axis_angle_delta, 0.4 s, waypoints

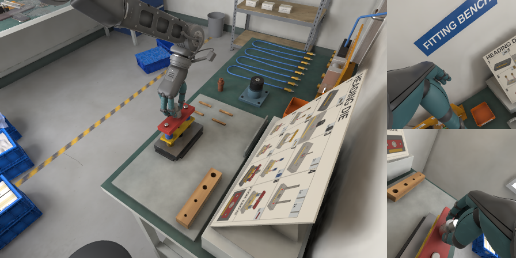R 210 -392 159, 1 -1 -100, 0 -100 1, 25, tips 17 27 124, 24 66 126, 6 68 126, -10 43 56. L 456 -57 496, 0 0 -100, -100 0 0, 96, tips 15 12 123, 21 -106 124, 4 -106 125, -13 -107 122. Camera 571 -803 658, -39 55 -74, 83 56 -3

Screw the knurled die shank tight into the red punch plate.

right position: 0.0 0.0 0.2; gripper: 2.8; thumb: 0.0 -0.3 0.0; index: 0.0 0.3 0.0; middle: 0.0 0.3 0.0; ring: 0.0 -0.1 0.1
left position: 0.0 0.0 0.0
